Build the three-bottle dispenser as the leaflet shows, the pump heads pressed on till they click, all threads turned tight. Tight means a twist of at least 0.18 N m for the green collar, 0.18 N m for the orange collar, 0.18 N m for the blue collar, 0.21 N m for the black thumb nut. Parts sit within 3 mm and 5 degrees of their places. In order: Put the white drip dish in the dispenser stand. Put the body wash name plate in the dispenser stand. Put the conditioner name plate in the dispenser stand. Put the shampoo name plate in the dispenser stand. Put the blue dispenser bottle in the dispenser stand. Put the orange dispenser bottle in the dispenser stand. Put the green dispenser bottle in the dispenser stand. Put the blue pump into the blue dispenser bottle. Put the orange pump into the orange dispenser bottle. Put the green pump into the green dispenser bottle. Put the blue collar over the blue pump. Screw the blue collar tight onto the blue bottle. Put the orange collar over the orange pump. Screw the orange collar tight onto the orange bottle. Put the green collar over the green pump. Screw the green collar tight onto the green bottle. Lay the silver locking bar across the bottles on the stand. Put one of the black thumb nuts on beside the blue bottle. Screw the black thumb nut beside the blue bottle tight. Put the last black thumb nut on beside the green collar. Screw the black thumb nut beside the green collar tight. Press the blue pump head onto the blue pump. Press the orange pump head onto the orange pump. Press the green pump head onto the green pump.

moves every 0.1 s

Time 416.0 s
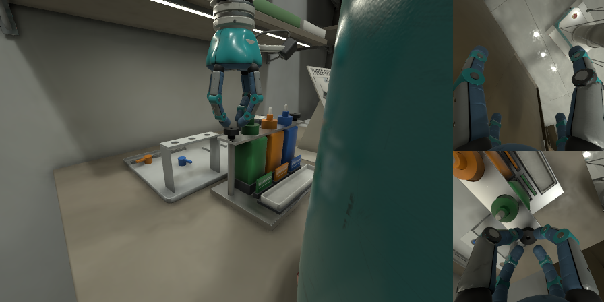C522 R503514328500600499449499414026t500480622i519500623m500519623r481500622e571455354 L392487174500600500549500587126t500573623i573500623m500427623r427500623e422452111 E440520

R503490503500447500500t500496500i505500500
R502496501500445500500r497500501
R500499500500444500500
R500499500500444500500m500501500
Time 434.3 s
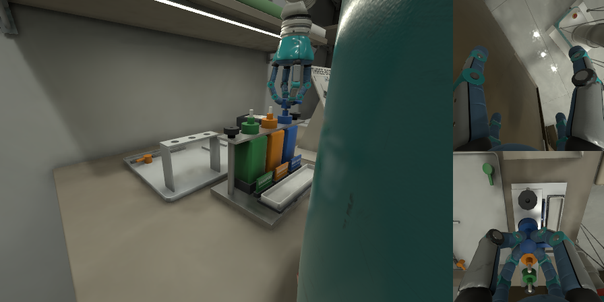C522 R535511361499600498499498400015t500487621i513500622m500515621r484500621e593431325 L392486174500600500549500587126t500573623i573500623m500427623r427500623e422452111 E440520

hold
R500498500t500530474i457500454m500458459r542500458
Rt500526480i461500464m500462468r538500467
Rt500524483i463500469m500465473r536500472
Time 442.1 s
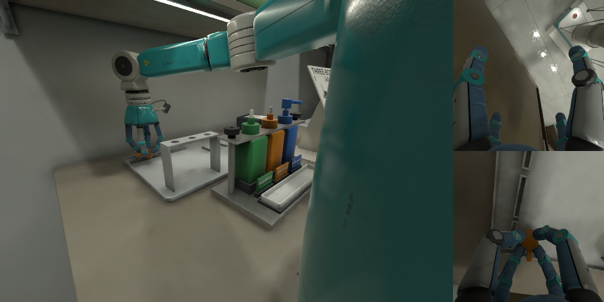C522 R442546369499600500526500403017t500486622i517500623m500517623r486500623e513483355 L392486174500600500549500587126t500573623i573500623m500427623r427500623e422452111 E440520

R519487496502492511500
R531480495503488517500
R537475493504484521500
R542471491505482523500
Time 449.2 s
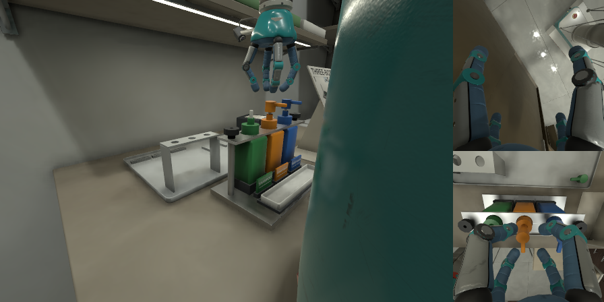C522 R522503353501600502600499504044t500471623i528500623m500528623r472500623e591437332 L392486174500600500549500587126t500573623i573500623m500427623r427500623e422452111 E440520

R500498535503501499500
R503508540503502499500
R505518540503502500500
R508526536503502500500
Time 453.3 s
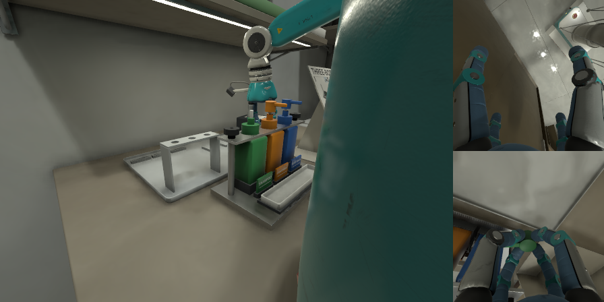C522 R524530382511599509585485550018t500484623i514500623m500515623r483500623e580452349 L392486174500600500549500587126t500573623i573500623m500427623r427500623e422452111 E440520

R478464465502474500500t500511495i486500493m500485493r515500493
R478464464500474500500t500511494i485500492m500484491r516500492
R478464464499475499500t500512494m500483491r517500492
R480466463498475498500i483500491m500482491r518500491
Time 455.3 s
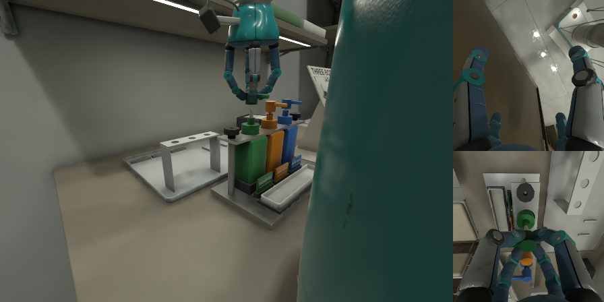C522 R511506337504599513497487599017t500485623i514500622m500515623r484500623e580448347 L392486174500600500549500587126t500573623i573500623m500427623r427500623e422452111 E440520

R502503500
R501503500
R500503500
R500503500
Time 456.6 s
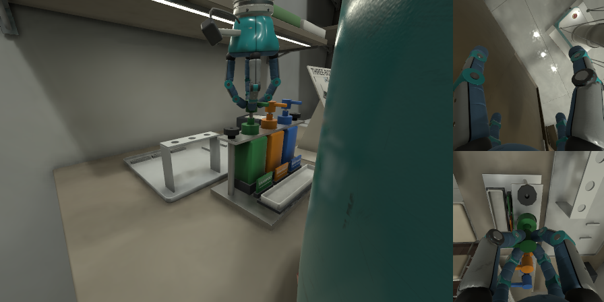C522 R512510337503599513497488599015t500486622i513500622m500514622r484500622e580448347 L392487174500600500549500587126t500573623i573500623m500427623r427500623e422452111 E440520

R501508500
R501509500r543499455
R501511501i458500453r543500455
R501512501499499500500
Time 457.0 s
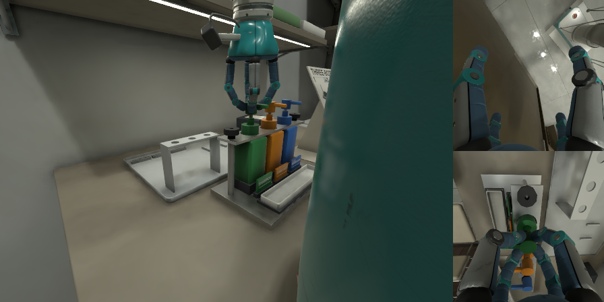C521 R511511337503599513497487599015t500486622i513500622m500514622r485500621e580448348 L392487174500600500549500587126t500573623i573500623m500427623r427500623e422452111 E440520

R501513501
R501510500
hold
R501507501
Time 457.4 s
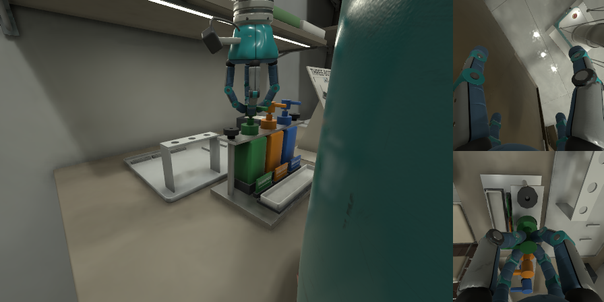C521 R511512337502599513496487599015t500486621i513500621m500514622r485500621e580448348 L392487174500600500549500587126t500573623i573500623m500427623r427500623e422452112 E440520

R501503501
R501500500
R501497500
hold
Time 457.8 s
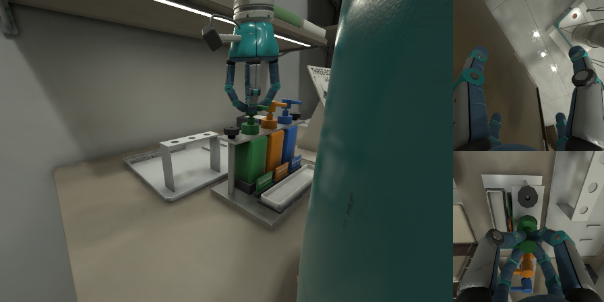C522 R512511336503599512496488599015t500486622i513500621m500514622r485500621e580448347 L392486174500600500549500587126t500573623i573500623m500427623r427500623e422452111 E440520

R500497500
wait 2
Rt500520488i473500481m500471481r528500482
Rt500501500i499500500m500499500r501500500
Rt500499500i501500500m500501500r499500500
Rt500498499i502500499m500502499r498500499
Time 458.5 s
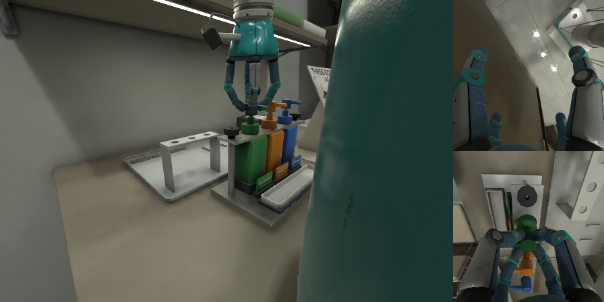C522 R511511337503599512496488599020t500483623i515500623m500517623r482500623e580448347 L392486174500600500549500587126t500573623i573500623m500427623r427500623e422452111 E440520

Rt500497499i502500499m500502499r498500499
Rt500497499i503500499m500503499r497500499
Rm500503500
Rt500499500i503500500m500503500r499500500
Rt500498501i504500501m500503501r499500501
Rt500498501i504500501r498500501
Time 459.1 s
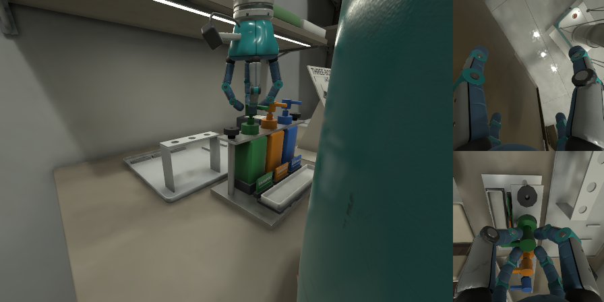C522 R511511337503599512496488599027t500480622i519500622m500521622r479500622e580448347 L392486174500600500549500587126t500573623i573500623m500427623r427500623e422452111 E440520

R501496500t500498501i503500501m500502501r498500501
R501492500t500498501i502500501
R501489499
R500487499
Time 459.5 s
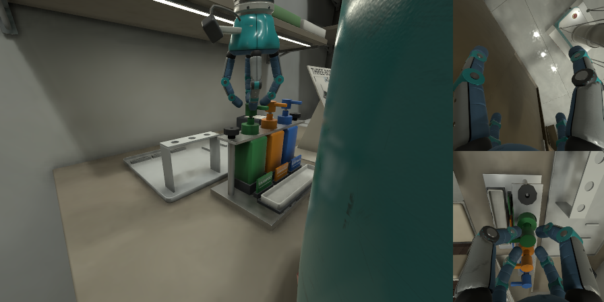C522 R512508336503599512496488599031t500478623i522500623m500522623r478500623e581447346 L392486174500600500549500587126t500573623i573500623m500427623r427500623e422452111 E440520

R500490500
R500495500
hold
hold
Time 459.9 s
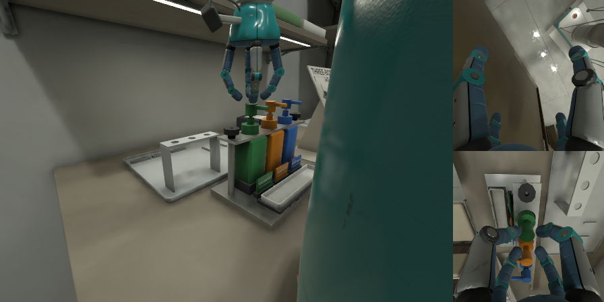C522 R511506336503599512496488599031t500477623i522500623m500522623r478500623e581447346 L392486174500600500549500587126t500573623i573500623m500427623r427500623e422452111 E440520

R499491496t500496500i504500500m500505500r496500501
R496482491t500487500i513500500m500513500r487500501
R490477481t500480500i521500500m500521500r479500500
R485477471t500475500i526500500m500526500r474500500
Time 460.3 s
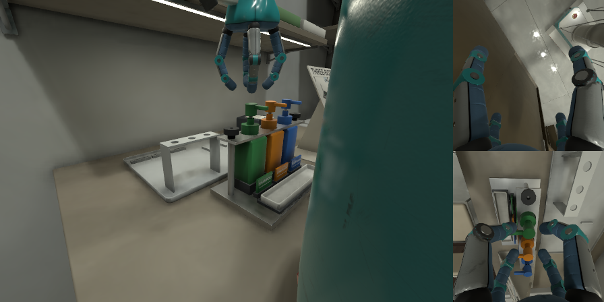C522 R509500332503599512496488599053t500466624i532500623m500532623r468500624e576450350 L392486174500600500549500587126t500573623i573500623m500427623r427500623e422452111 E440520

R483479467t500474500i528500500m500528500r472500500
R484482467t500480500i522500500m500522500r478500500
R487485472t500488499i513500499r487500499
R491489480e469496504
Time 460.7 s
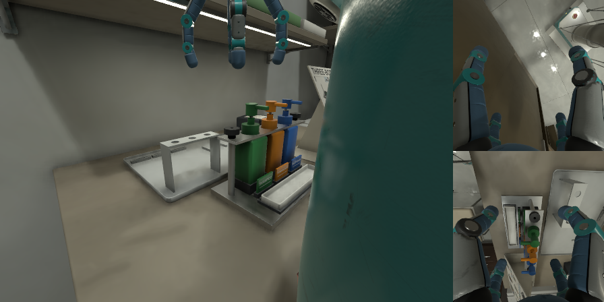C522 R503492319503599513496487599107t500440624i560500624m500560624r440500624e553458359 L392487174500600500549500587126t500573623i573500623m500427623r427500623e422452111 E440520

R496494490e487494500
hold
hold
hold
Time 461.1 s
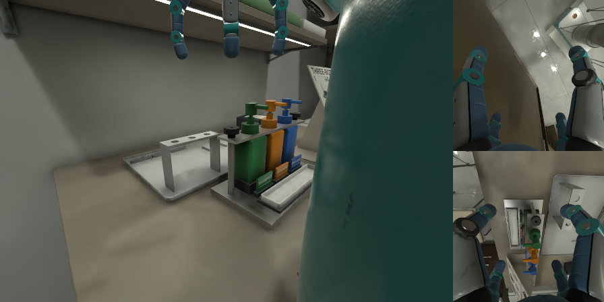C522 R502491316503599513496487599110t500438623i561500623m500562624r439500623e550456359 L392486174500600500549500587126t500573623i573500623m500427623r427500623e422452111 E440520

R500499499
hold
hold
hold
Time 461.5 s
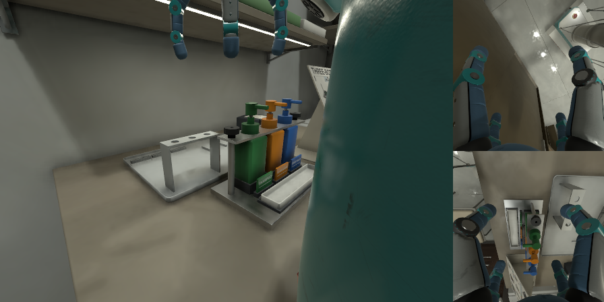C522 R502491316503599513496487599110t500438623i561500623m500562624r439500623e550457359 L392486174500600500549500587126t500573623i573500623m500427623r427500623e422452111 E440520

hold
hold
hold
hold
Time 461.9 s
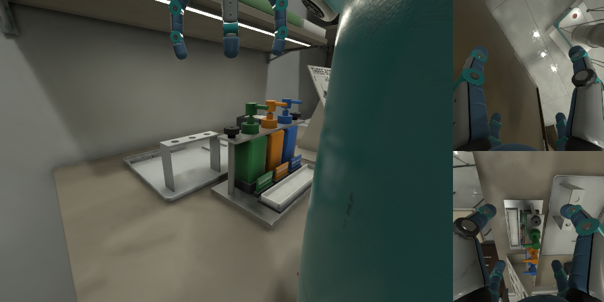C522 R502491316503599513496487599110t500438623i561500623m500562624r439500623e550457359 L392486174500600500549500587126t500573623i573500623m500427623r427500623e422452111 E440520

hold
hold
hold
hold
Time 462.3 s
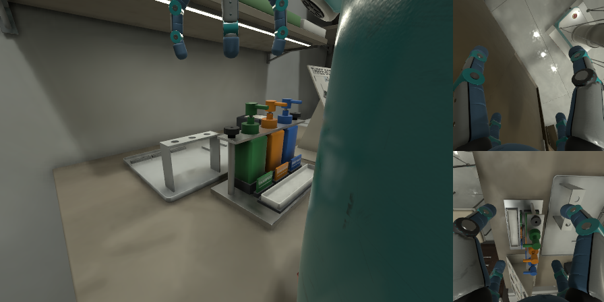C522 R502491316503599513496487599110t500438623i561500623m500562624r439500623e550457359 L392486174500600500549500587126t500573623i573500623m500427623r427500623e422452111 E440520

done
